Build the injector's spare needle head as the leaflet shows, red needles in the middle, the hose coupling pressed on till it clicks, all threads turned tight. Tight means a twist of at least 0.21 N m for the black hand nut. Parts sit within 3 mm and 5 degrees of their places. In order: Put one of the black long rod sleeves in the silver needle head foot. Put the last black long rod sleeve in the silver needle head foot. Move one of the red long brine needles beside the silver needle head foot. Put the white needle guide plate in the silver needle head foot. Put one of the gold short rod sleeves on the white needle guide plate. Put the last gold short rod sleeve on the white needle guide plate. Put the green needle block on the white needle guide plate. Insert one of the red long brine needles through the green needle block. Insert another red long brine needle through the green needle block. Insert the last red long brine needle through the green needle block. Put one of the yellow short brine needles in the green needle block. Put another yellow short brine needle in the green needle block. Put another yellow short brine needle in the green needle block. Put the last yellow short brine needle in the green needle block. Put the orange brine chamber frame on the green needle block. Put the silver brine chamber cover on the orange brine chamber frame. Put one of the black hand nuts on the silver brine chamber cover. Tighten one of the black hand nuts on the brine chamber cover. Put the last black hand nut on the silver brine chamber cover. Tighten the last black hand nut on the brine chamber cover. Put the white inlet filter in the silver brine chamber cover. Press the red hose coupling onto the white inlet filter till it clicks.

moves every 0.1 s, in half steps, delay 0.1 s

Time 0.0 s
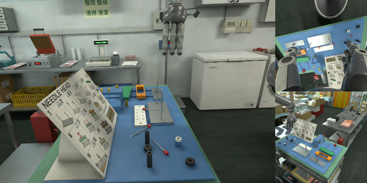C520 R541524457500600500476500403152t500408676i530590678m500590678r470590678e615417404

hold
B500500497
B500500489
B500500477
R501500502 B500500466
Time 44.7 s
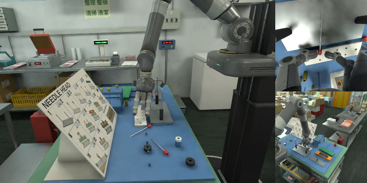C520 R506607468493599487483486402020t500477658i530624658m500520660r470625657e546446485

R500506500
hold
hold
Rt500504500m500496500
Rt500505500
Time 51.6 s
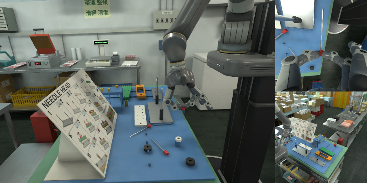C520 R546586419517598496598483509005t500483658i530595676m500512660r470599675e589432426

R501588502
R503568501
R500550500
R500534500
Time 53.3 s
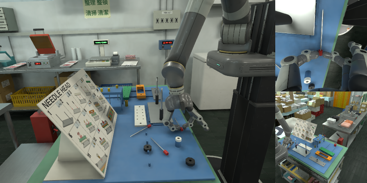C520 R546609420516599497598484509011t500481658i530595676m500515660r470599675e572449417

Ri500520488r500520487
Ri500517488r500514490
Ri500511491
Ri500507494r500504496
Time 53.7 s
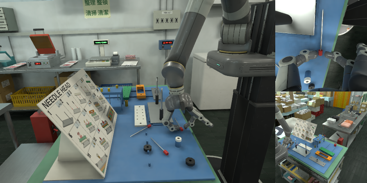C520 R546609420516599497598484509019t500478657i530617663m500520660r470620661e572449417

Rr500503497
R500500500
hold
R500496500
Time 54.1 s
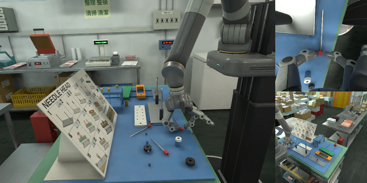C520 R546609420516599497598484509020t500477658i530624657m500520660r470624657e572449417

R500488500
R500474500
R500462500
R501460502
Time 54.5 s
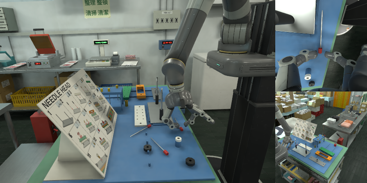C520 R546605420516599496598484509020t500477658i530624657m500520660r470624657e574447418

R500468500
R500480500
hold
hold
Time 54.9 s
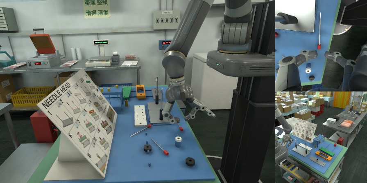C520 R546599420516599496598485509020t500477658i530624657m500520660r470624657e579442420

hold
Rt500497503i500499501m500503503r500499501
Rt500483514i500491507m500517513r500491507
Rt500460521i500479515m500543520r500479515
Rt500444516i500472517m500556515r500472518
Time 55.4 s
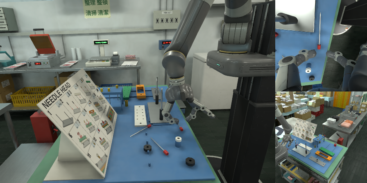C520 R546599420516599497598484509040t500468667i530619661m500531669r470619661e579442420

Rt500447505i500475514m500549504r500475514
Rt500468499m500528498
Rt500483496m500513497r500493503
hold
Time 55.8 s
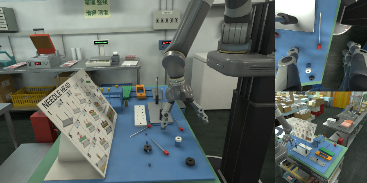C520 R546599420516599497598484509152t500412678i530592678m500587679r470592678e579442420

hold
R500484500500490500500t500506499i500491500m500492500r500491500
R499466498498478501500t500511499i500488500m500488500r500488500
R502438499499462503500t500510499i500490499m500488499r500489499
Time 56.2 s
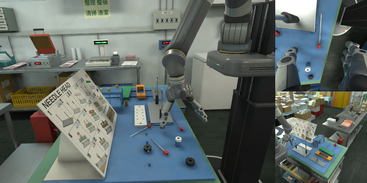C520 R546596420516599497598485515149t500413677i530584679m500584679r470585679e580441420

R502416499499446503500t500509499i500490499m500489499r500490499
R502402499501438502500t500507500i500489500m500488500r500489500
R498398501501434502500t500507500i500488500m500487500r500488500
R495400503499432503500t500507500i500488500m500487500r500488500
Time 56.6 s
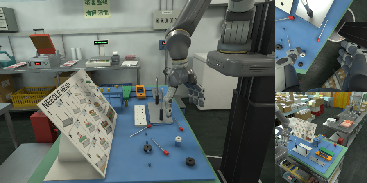C520 R546578420514599502584487553122t500424676i530570678m500569678r470570678e591430428

R490408507499432503500t500507500i500488500m500488500r500488500
R476426518499434503500t500508499i500488500m500487500r500488500
R461444528499434503500t500509499i500488500m500487500r500488500
R444466542499432503500t500510500i500488500m500488500r500488500
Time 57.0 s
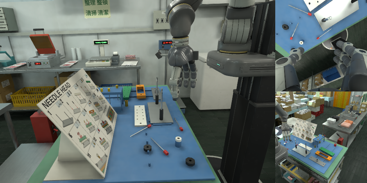C520 R542559423508599506547490588097t500432676i530556678m500553678r470555678e600420443

R432482553498432501500t500510500i500488500m500488500r500488500
R423494561498434501500t500511500i500488500m500490500r500488500
R421498565498434501500t500511500i500495500m500495500r500495500
R419500566498434501500t500511500i500495500m500496500r500495500
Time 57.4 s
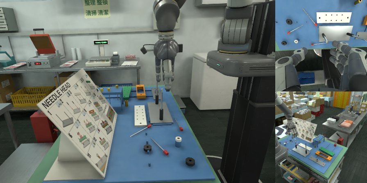C520 R527556435503600508498492600073t500444676i530541678m500539678r470541678e595419449

R419500566497434502500t500512500i500496500m500498500r500496500
R421502565496434501500t500512500
R423506561496432501500t500501500m500498500r500498500
R435522551497432499500t500503500i500497500m500497500r500497500
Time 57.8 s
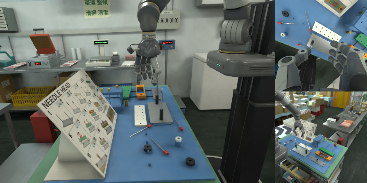C520 R509556449500600506449495586058t500457676i530537678m500537678r470537678e585422453

R450540541497434499500t500501500i500499500m500501500r500499500
R467562527496434501500t500505500i500498500m500499500r500499500
R480578516496434501500t500503500i500501500m500501500r500501500
R493590507497434499500i500500499m500499500r500500499
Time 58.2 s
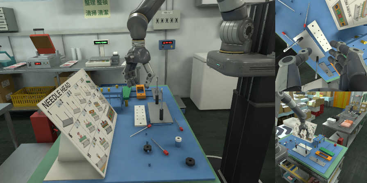C520 R499567457499600503413498550055t500458676i530536678m500536678r470536678e572427457

R498594501497438499500t500502500i500501500m500501500r500501500
R502582499497446499500
R502564499497458499500
R503544498500472500500
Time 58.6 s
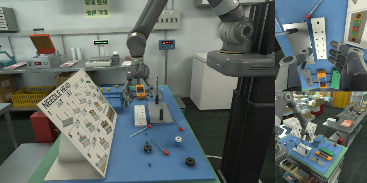C520 R498586457500600501400500508053t500460676i530537678m500537678r470537678e558436461

R502526499500484500500
R502512499498492501500
hold
hold
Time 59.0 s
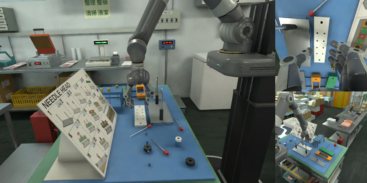C520 R499591457500600500400500497053t500461676i530537678m500537678r470537678e554440462

hold
hold
hold
hold
R500510500
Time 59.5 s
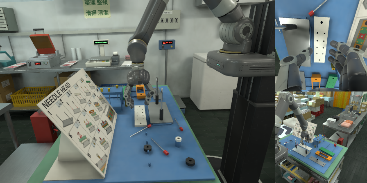C520 R499591457500600500400500497053t500461676i530537678m500537678r470537678e554439462

R500522500
R500538500
R500546500500502500500
R501544502
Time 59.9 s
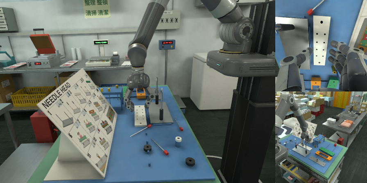C520 R499597457500600500400500497053t500461676i530537678m500537678r470537678e551442462

R498534501
R500522500
R500514500
R500506500
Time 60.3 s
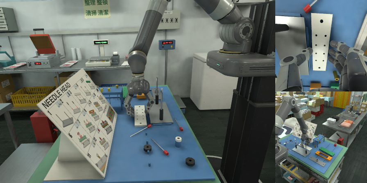C520 R499604457500600500400500498053t500461676i530537678m500537678r470537678e546448461

hold
hold
Rt500505500i500495500m500495500r500495500
hold
Rt500505500i500495500r500495500
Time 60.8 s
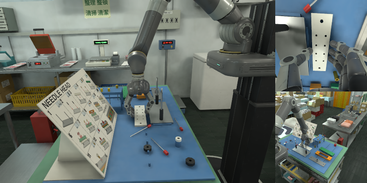C520 R499604457501600500400501498050t500461676i530534678m500535678r470535678e546448461

Rt500505500i500495500m500495500r500495500
Rt500505500i500495500r500495500
Rt500505500i500495500m500496500r500495500
Rt500506500i500495500m500496500r500495500
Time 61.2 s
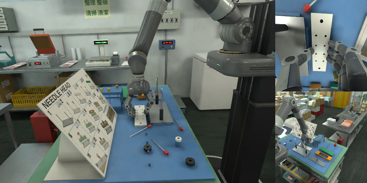C520 R499604457500600500400500498040t500466676i530529678m500529678r470529678e546448461

Rt500505500i500495500m500496500r500495500
Rt500505500i500495500m500496500r500495500
Rt500505500i500494500m500496500r500499500
Rt500506498i500497499m500498499r500497499
Rt500516494i500492497m500493497r500492497
Rt500525490i500486495m500488496r500486496
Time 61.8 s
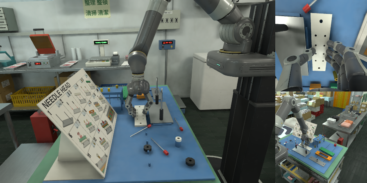C520 R499604457500600500400500498033t500470676i530526679m500526678r470526678e546448462

Rt500528489i500485495m500486496r500485495
hold
R503502501
R503500501
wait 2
R500498500
R500496500
hold
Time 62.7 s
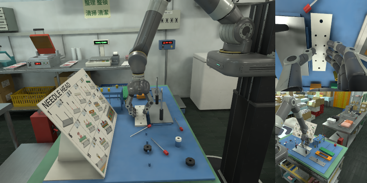C520 R499604457500600500400500498033t500470676i530526679m500526678r470526678e546448461

R500496500
hold
R500496500
hold
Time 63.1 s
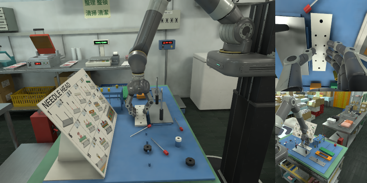C520 R499603457500600500400500498033t500470676i530526679m500526678r470526678e546447461

hold
hold
R500496500
R500490500
R501474502
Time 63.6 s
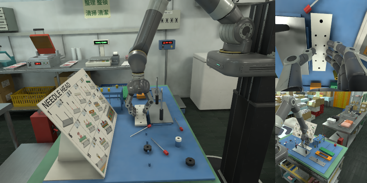C520 R499603457500600500400500498033t500470676i530526679m500526678r470526678e547447461

R505454504
R513428506
R526406509
R532394512
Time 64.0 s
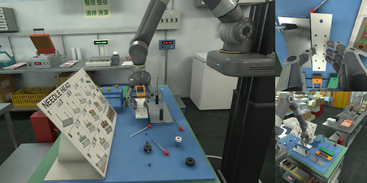C520 R501590458500600500400500498033t500470676i530526679m500526678r470526678e553440463

R536392514
R536400514
R532412512
R524430510
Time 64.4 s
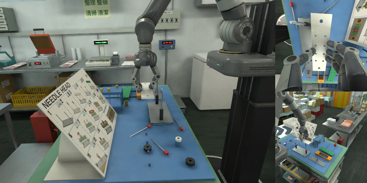C520 R509568461499600500400499498033t500471676i530526679m500526678r470526678e572425467

R517446508
R512464504
R508478502
R504490502
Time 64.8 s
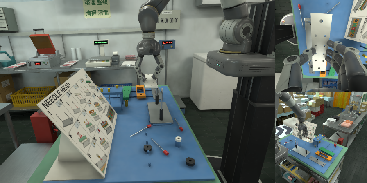C520 R512557462499600500400499498033t500471676i530526679m500526678r470526678e583419469

hold
hold
hold
hold
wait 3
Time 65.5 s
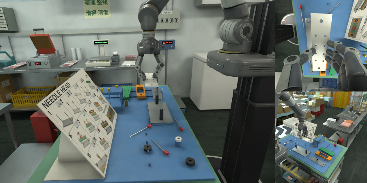C520 R512557463500600500400500498033t500471676i530526679m500526678r470526678e584419469

hold
R507500500
R517500501
R532500500500502500500
R543502503
R543506503
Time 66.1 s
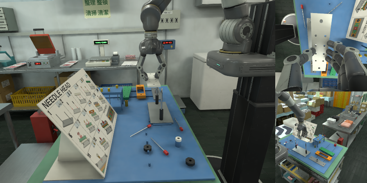C520 R516557463500600500400500498033t500471676i530526679m500526678r470526678e586418470

R536506503
R523506502
R510504501
hold
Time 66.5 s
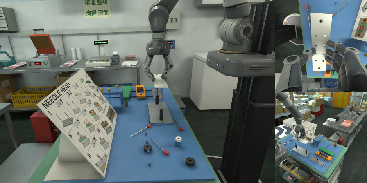C520 R524558463500600500400500499033t500471676i530526679m500526678r470526678e591417471

R500500500
hold
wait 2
R500500500
R500504500
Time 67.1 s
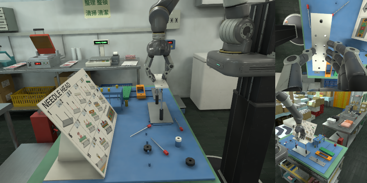C520 R524559463500600500400500499033t500471676i530526679m500526678r470526678e590417471

R500506500
R500506500
R501508502
R501508502
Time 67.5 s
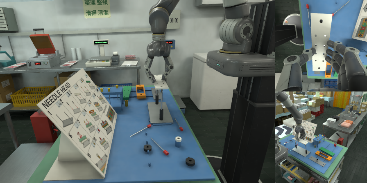C520 R524560463500600500400500499033t500471676i530526679m500526678r470526678e589417470

R500506500
R500504500
hold
hold
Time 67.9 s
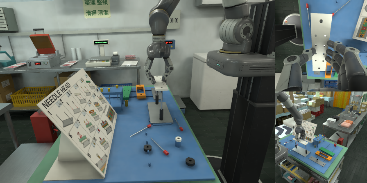C520 R524561463500600500400500499033t500470676i530526679m500526678r470526678e588417470

hold
R502510499
R502522499
R500540500
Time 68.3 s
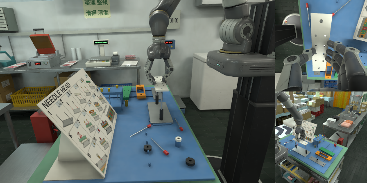C520 R524563463500600500400500499033t500470676i530526679m500526678r470526678e587418470

R500556500
R500566500
R500566500
R503560501
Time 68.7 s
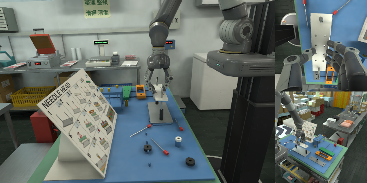C520 R524576463501600500400501499033t500471676i530526679m500526678r470526678e577422468

R501552502
R500538500
R500522500
hold
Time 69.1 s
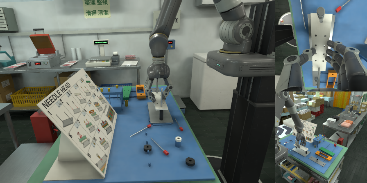C520 R524586463500600500400500499033t500471676i530526679m500526678r470526678e567428466

hold
hold
R500500500
Rt500527489
Rt500519493i500491497m500492497r500491497
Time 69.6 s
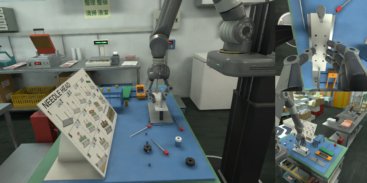C520 R524587463500600500400500499033t500471676i530526679m500526678r470526678e567428466

Rt500503498i500502499m500502499r500502499
Rt500492500i500510500m500510500r500510500
Rt500489500i500511500m500511500r500511500
Rt500489500i500509500
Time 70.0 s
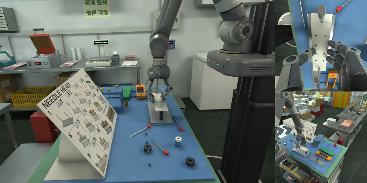C520 R524587463500600500400500499040t500468676i530531678m500532678r470532678e566428466

Rt500494500i500504500m500503500r500504500
Rt500498500r500501500
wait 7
R500494500
R500486500
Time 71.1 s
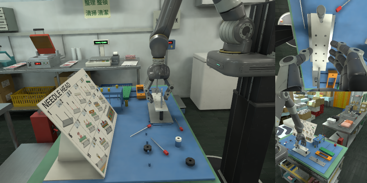C520 R524587463500600500400500499053t500461676i530537678m500537678r470537678e567428466

R502478499
R500474500
R500478500
R500486500
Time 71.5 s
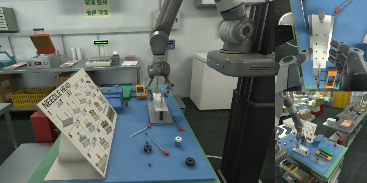C520 R524583463500600500400500499053t500461676i530537678m500537678r470537678e570426467

hold
hold
hold
Rt500497501i500504501m500503501r500504501
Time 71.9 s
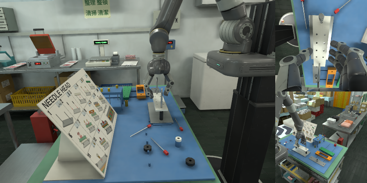C520 R524581463500600500400500499053t500461676i530537678m500537678r470537678e572425467

Rt500486505i500520502m500515504r500520502
Rt500465505i500554498m500534504r500554498
Rt500453500i500571485m500540501r500571485
Rt500461496i500562477m500537496r500562477
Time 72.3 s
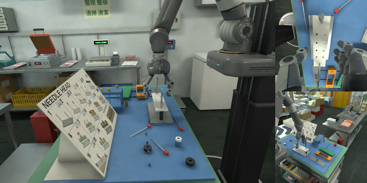C520 R524581463500600500400500499099t500439681i530575681m500561683r470575681e572425467

Ri500528486r500529485
Rt500490496i500513490r500513491
Ri500508494r500508494
hold
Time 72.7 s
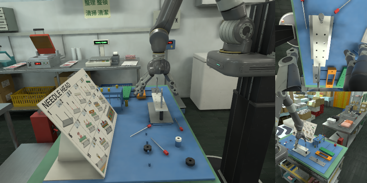C520 R524581463500600500400500499152t500409677i530619661m500590679r470620661e572425467

R500496500500504500500t500507499m500492499
R498490501500514500500t500511500m500489500
R497480502503530501500t500511499m500489499
R493470504506548498500t500509499m500489499
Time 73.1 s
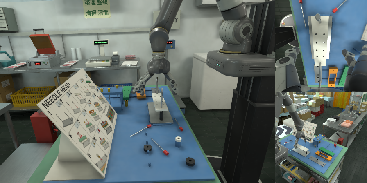C520 R524579463500600500400500507140t500417677i530625657m500580678r470625657e573425467

R492462503508560497500t500507500m500489500
R491458504508566497500t500507500m500488500
R491458504507566496500t500507500m500487500
R491458504506566494500t500507499m500488500
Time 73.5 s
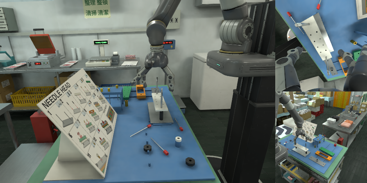C520 R522571464503600505414500551117t500426676i530625657m500566678r470625657e578422462

R489460505506568494500t500507499m500488500
R487462506506568494500t500508500m500488500
R484466508506566494500t500509500m500488500
R479472512504566492500t500510500m500488500
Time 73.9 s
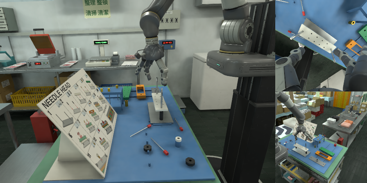C520 R520562465510599505451500587093t500434676i530625657m500551678r470625657e581422460

R474482515502566492500t500510500m500488500
R469492518502566492500t500510500m500488500
R464496522502566492500t500510500m500488500
R462498523500566493500t500511500m500488500
